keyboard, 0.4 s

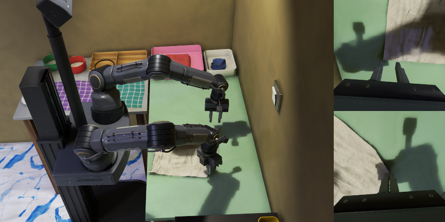R 115 1341 1031, 5 100 -5, 62 -7 -78, 2. L 162 1296 1310, -6 100 -3, -99 -5 9, 31. Base. Camera 1368, -4 68 73, 100 6 0

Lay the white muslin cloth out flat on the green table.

R> a12 r5 w16 k6 l4 z2
